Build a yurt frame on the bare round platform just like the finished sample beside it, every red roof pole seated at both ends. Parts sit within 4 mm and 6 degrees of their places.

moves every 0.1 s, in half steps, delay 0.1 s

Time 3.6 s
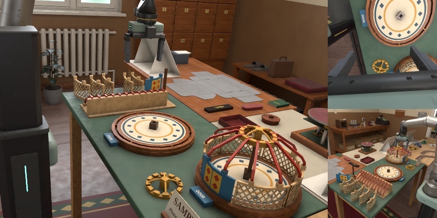C523 R491575520500600500587500549110e404503498

hold
B501500497
B505500488
B509500475
B514500463
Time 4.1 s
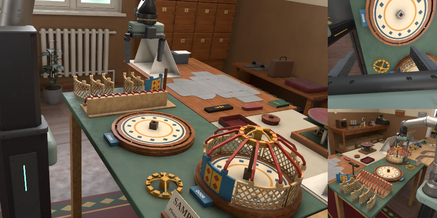C523 R491575519500600500588500547110e404503499

B518501453
B522502444
B525502437
B527504431
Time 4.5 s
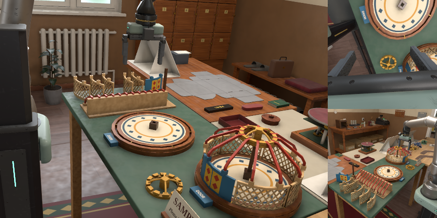C523 R491575510500600500594500533110e402503504

B528506427
B529507425
B528509425
B527511428
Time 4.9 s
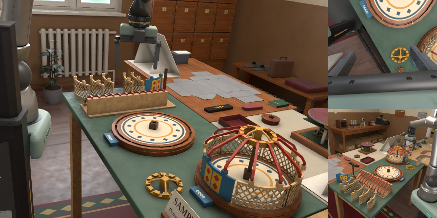C523 R484575497500600500600500508110e396503514

B524511432
B521511438
B517511446
B514509456
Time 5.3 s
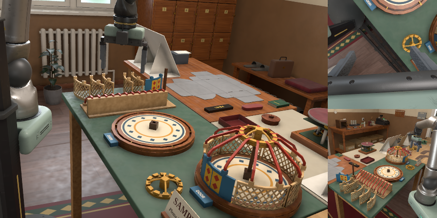C523 R476575487500600500600500490110e393503519

B511507467
B506505478
B502502490
hold
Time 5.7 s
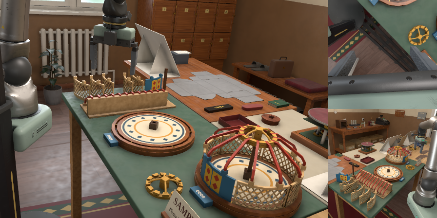C523 R470575482500600500598500481110e390503522

hold
hold
hold
R495488518500500500460
R487480543500498500460
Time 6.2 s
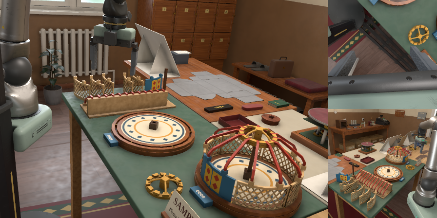C523 R471575483500600500598500481110e390503522

R478496581500492500460
R470520608500486500460
R467534622500480500460
R465540624500476500477
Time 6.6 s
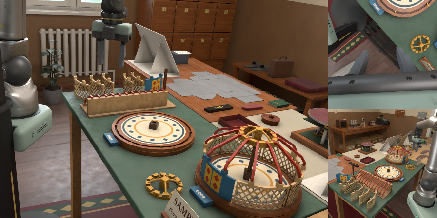C523 R466575499500600500599500487040e382502528

R465544622500474500500
R465546622502472500500
R467546622502474500500e473502518
R467546622500474500500e481502515
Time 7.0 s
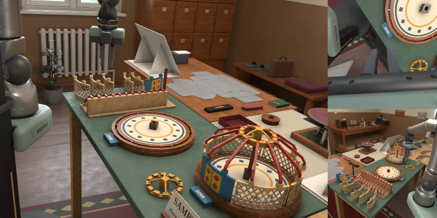C523 R457586530500600500600500509017e370502535

R465544622500474500500e489502507
R465544624502472500500e502500502
R467546624502472500500e516500501
R467546622502474500500
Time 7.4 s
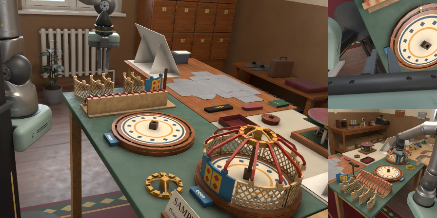C523 R450596557500600499595500530017e370502536

R467544622502474500500
R467546624502474500500
R467546624502474500500
R467546624502472500500
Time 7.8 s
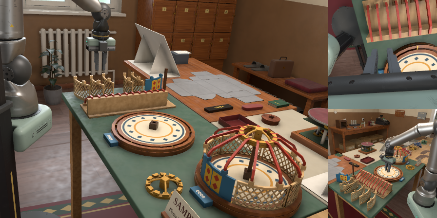C523 R442607584500600500588500548017e383502536

R469546624502472500500
R469550624500476500500
R470556616500480500500e608540556
R473560604502486500500e592544565
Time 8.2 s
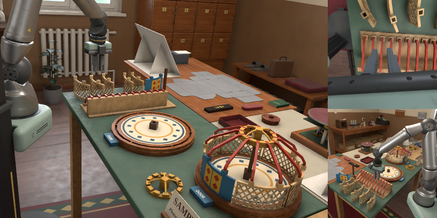C523 R434617611500600499576500565017e407508546

R483554571502492500500
R493546540
R501526514
R502508504
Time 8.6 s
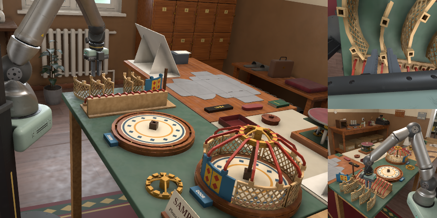C523 R431628624500600499573500569017e415514555

hold
hold
hold
hold
hold
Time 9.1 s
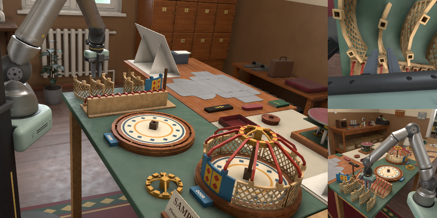C523 R431629625500600500573500569017e416514555

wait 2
R498518494500498500500
R497538490
R498554494500498500500
R500560500
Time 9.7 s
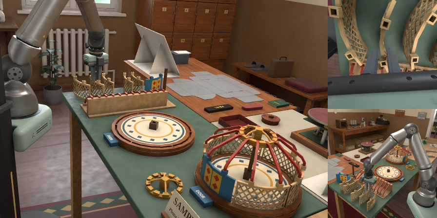C523 R431636623500600500572500570017e419516558

R498550500
R498530500
R500514500
hold
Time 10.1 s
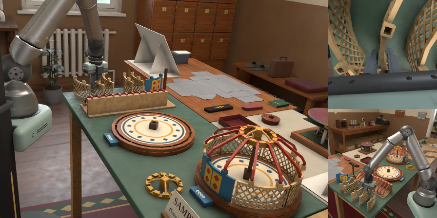C523 R430644623500600500572500570017e421519561

hold
hold
R500500500500500500482
hold
hold
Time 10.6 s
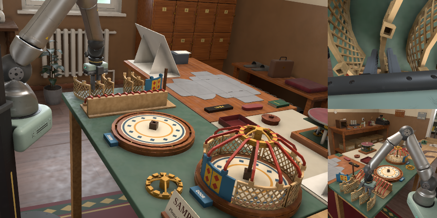C523 R430644623500600500572500570006e422520562

hold
R500488500
R500466500
R507434490502508500500
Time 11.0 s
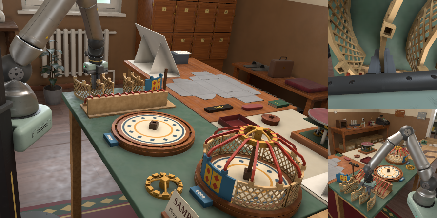C523 R430640623500600500572500570006e420518560

R514402479502520502500
R525390458500534502500
R539400435500544502500
R552424413500550502500
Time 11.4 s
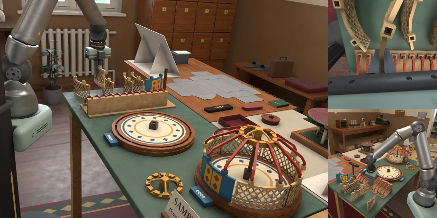C523 R435621617500600501584500555006e410510550

R561454396500550500500
R568478387502550500500
R570494385502550500500
R570504385500550500500
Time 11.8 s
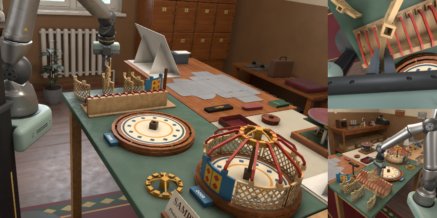C523 R451612590500600503599500514006e395504537

R570512383500550500500
R570520385500552500500
R568536389500550500500
R554558410500542498500e556514472
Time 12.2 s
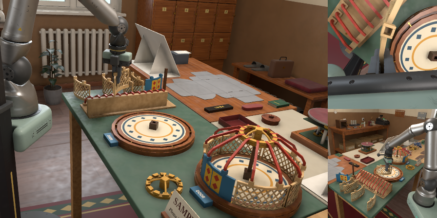C523 R464615568500600503598500479006e397504534

R536582438500530498500e570520477
R520582467500518498500e565522489
R507560490500508498500e544518497
R500532500
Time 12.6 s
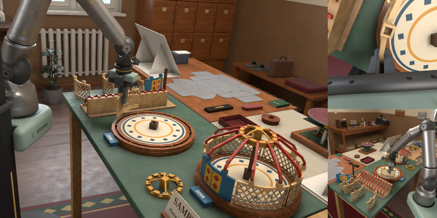C523 R471633556502600504591500459006e412509529

R500512502
R500502502
hold
hold
hold
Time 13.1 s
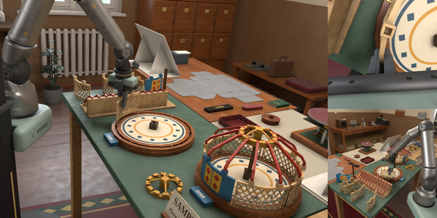C523 R471634556502600504591499460006e414509529

R500500500
R500504500498500502500
R498508498
R498508498
R498508498
R500508498
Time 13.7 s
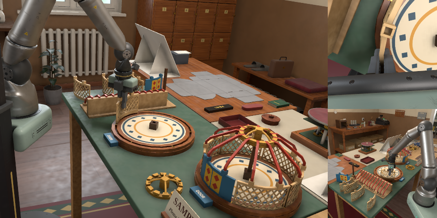C523 R471636556501600503591500460006e415510529

R500508498500498500500
R500508500498498502500
R500508500496500502500
R502510502496500502500
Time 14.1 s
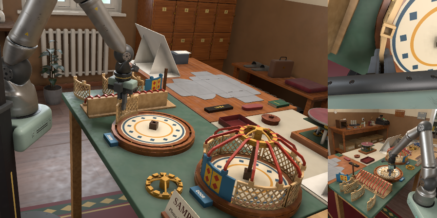C523 R471638555501600502592500460006e417511530

R500510502496500502500
R500508502
R500504500498500502500
hold
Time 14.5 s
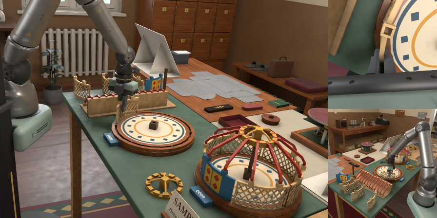C523 R471639556500600499592500460006e419512531

R500502500
hold
R500502500500500500512
hold
hold
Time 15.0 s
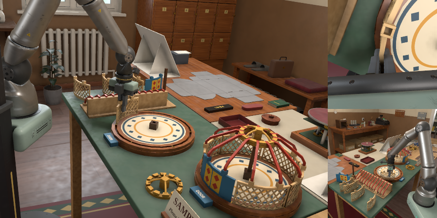C523 R471639556500600500592500460017e419512531

hold
R500490500
R500470500
R498442504
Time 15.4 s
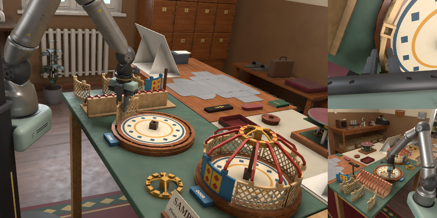C523 R471638556499600500592500460018e416511531

R495414512
R487414535500490500500
R473444576500476500500
R464474608500464502500
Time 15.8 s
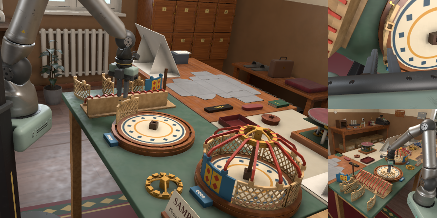C523 R469621562500600500594500466018e404506533

R460492617500456502500
R458500617500452500500
R458504617500452500500e526512526
R458506617502452500500
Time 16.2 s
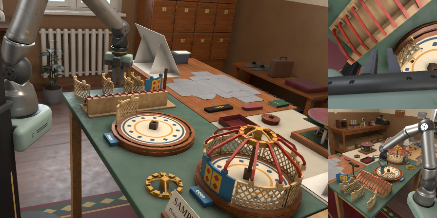C523 R461619585500600499600500494018e406507538

R460506617502452500500
R460506617502452500500
R460508617502454500500
R460514613502456500500
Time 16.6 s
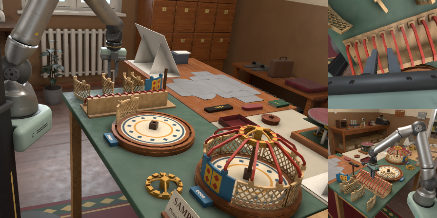C523 R451621614500600499594501535018e416513549

R460522607502462500500
R468528584502472500500
R480532551500486500500
R492526524500496500500e519520521
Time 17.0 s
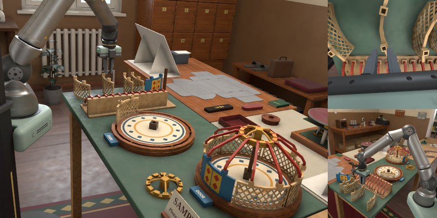C523 R443626635500600500581501558018e423520562

R499514510
hold
hold
hold
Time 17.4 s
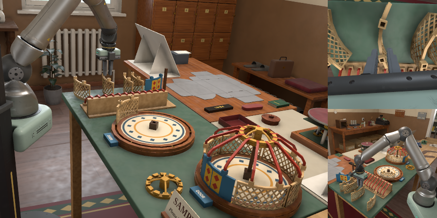C523 R442629637500600500581501559018e424522563

R498518494500498500500
R495538492
R496554494500496500500
R498560500
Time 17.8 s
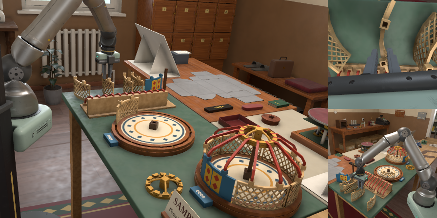C523 R442636636500600500580501560018e426524565

R500550500
R500532500
R498514500
hold
